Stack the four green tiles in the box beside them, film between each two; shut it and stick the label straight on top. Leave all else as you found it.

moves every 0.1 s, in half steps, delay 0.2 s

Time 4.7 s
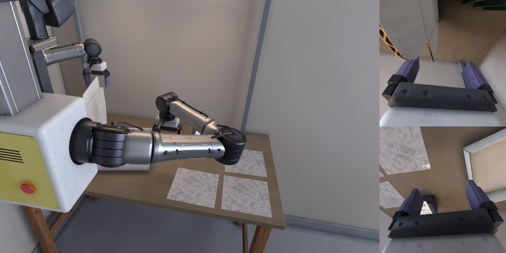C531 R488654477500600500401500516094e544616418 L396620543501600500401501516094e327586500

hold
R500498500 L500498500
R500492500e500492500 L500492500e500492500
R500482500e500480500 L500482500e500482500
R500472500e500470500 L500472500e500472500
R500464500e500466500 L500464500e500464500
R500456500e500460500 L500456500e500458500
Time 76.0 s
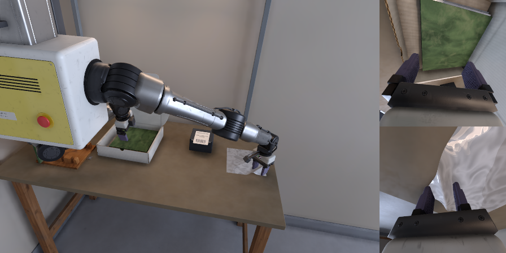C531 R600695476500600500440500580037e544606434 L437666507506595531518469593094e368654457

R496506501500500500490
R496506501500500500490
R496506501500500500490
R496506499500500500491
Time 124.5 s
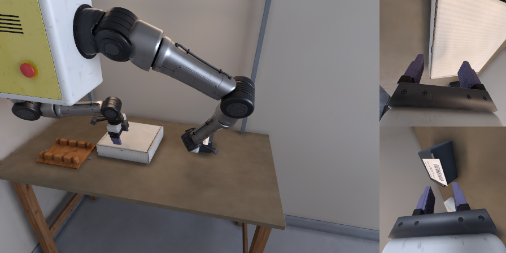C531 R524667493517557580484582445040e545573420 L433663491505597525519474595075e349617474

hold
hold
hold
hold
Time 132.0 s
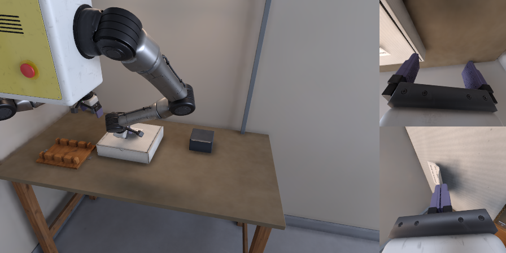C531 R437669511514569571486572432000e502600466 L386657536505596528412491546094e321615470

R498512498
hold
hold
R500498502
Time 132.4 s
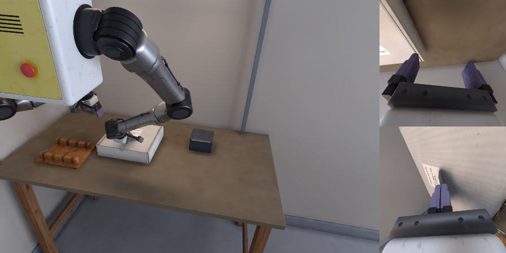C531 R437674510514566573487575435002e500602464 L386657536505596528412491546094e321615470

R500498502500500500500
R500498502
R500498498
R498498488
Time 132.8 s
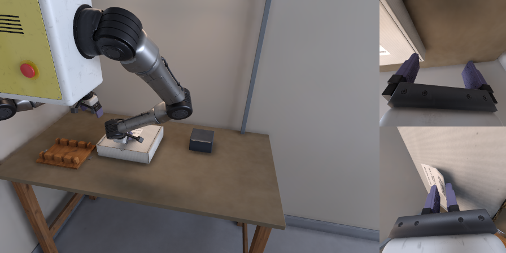C531 R437674510514567573487574434016e500602464 L386657536505596528412491546094e321615470

R496498474
R495494468498500500500
R495488472496500501500
R498476488492500501500
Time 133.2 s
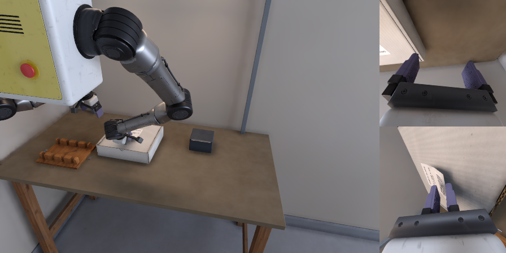C531 R436674506514567573487574434016e500603462 L386657536505596528412491546094e321615470

R501468504488500502500e515480518
R502470512490500502500
R502480510494500501500
R500492502
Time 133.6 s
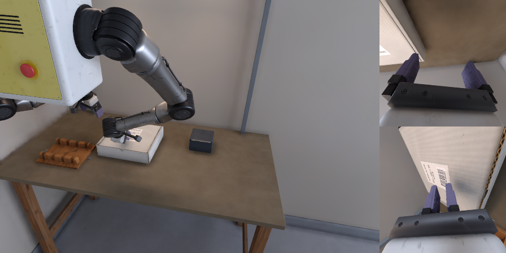C531 R436669504513571569486570430016e503601463 L386657535505596528412491546094e321615470

L500500498
hold
hold
R502500510
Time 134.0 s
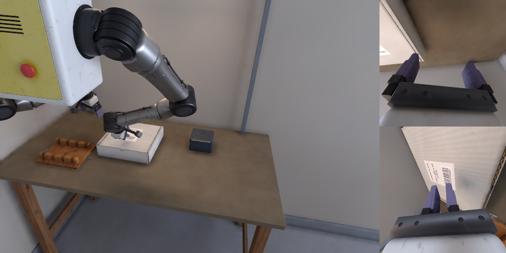C531 R436667505513573567486569428016e504599465 L386657535505596528412491546094e321615470

R504500522
R507500539
R511502553
R513504563
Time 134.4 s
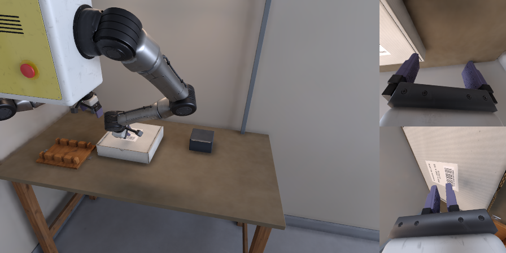C531 R437667510513573567486569429016e504598466 L386657535505596528412491546094e321615470

R513502567e492482528
R513502567e491480528
R513504565
R511508553
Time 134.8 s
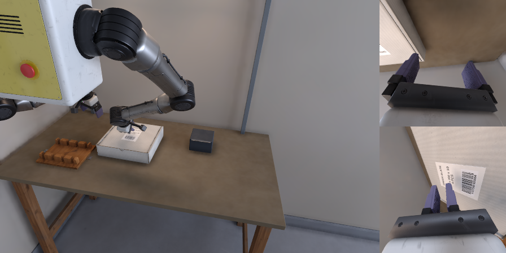C531 R439667524513573567486569429016e502595471 L386657535505596528412491546094e321615470

R506512537
R503518520
R501526506
R500528498
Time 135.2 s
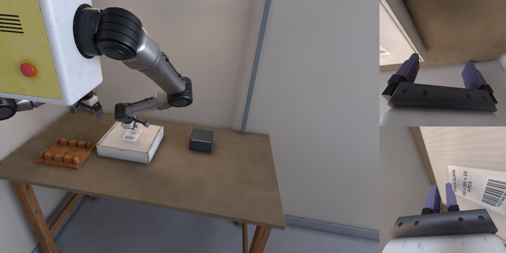C531 R441670532513573567486569429016e500594473 L386657535505596528412491546094e321615470

R500526498
R500520500
R500512500
R500498500
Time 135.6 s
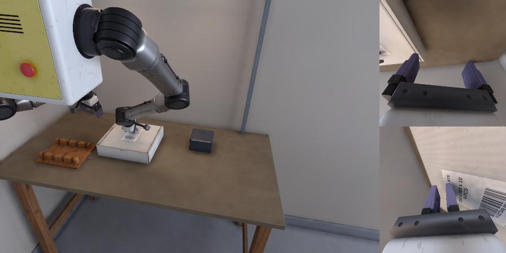C531 R441675532513573567486569429016e498596472 L386657535505596528412491546094e321615470

R499490494
R495488472e512496498
R492494455
R490504455
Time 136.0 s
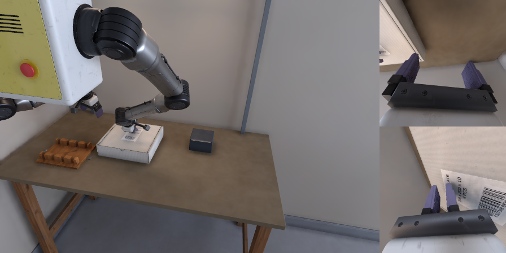C531 R441674530513573567486569429016e498596472 L386657536505596528412491546094e321615470

R492512467
R497514484
hold
R500496500
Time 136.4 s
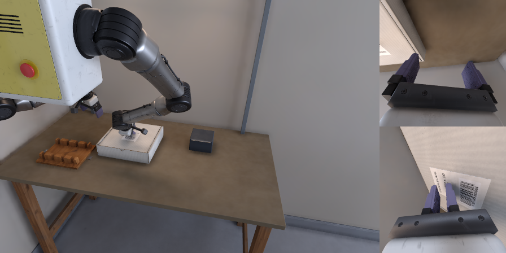C531 R439675523513573567486569429016e499598469 L386657535505596528412491546094e321615470

R499490494
R496488474
R492494455
R492504455
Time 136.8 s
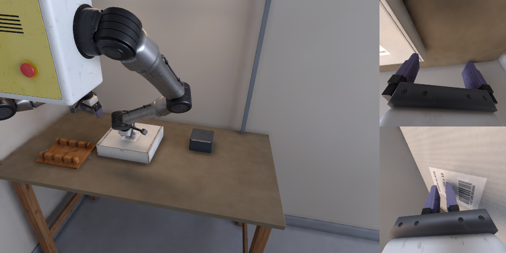C531 R439674521513573567486569429016e500598468 L386657536505596528412491546094e321615470

R493512469
R496514487
hold
R500494498e501494508
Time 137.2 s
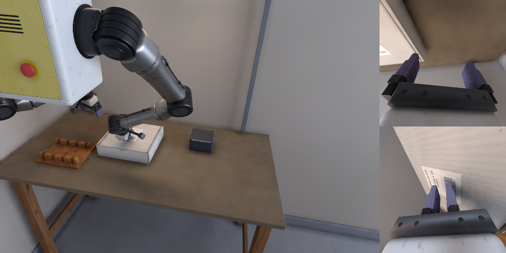C531 R438675514513573567486569429016e501600465 L386657535505596528412491546094e321615470

R499478494498500500540
R497448482500500500540
R494420465500500500540
R490406455500500500540e531480501
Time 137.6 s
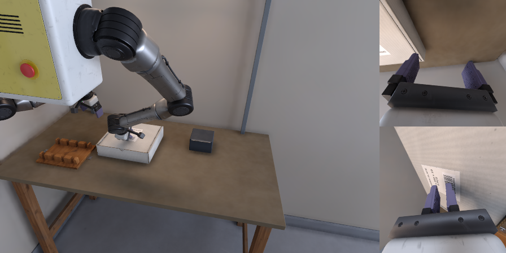C531 R437670512513573567486568428016e502599466 L386657536505596528412491546094e321615470

R490404453500500500540e525480504
R491412459500500500540e519484503
R494426463500500500540e512490502
R496448474500500500540e507494503
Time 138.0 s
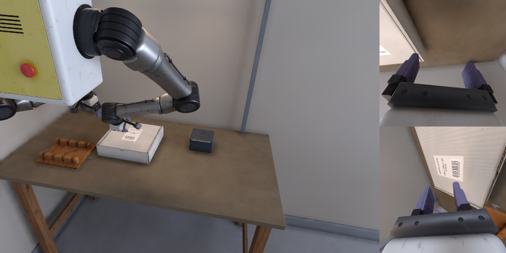C531 R435651502513573567486568428052e508595466 L386657535505596528412491546094e321615470

R497466484500500500535
hold
R500496498
R500500500
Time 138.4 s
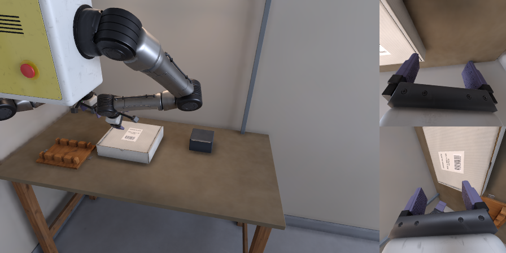C531 R435643498512573567486568428081e509594466 L386657535505596528412491546094e321615470

hold
hold
hold
hold
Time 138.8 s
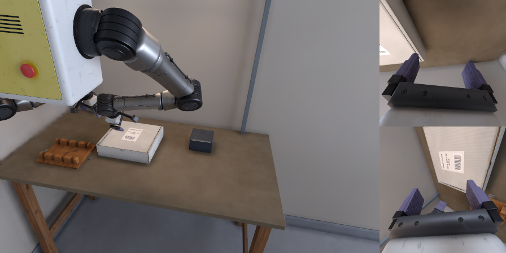C531 R435643498513573567486568428094e509594466 L386657535505596528412491546094e321615470

hold
hold
hold
hold
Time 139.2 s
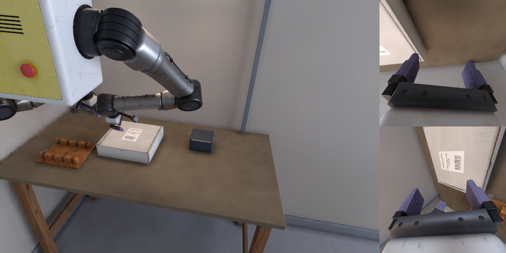C531 R435643498513573567486568428094e509594466 L386657535505596528412491546094e321615470

hold
hold
hold
hold
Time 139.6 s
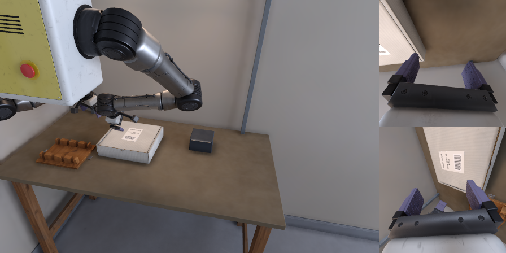C531 R435643498513573567486568428094e509594466 L386657535505596528412491546094e321615470

done
